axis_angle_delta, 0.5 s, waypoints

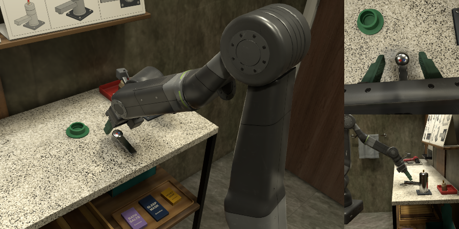R 559 125 877, 53 14 -84, 25 -97 0, 62. Base. Camera -210 382 1471, 72 -40 -56, -44 -90 8

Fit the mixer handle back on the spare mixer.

position: 0.4 0.1 -3.7; rotation: 0.05 -0.12 0.99 0.5; gripper: 5.0
base: 0.0 0.0 0.0
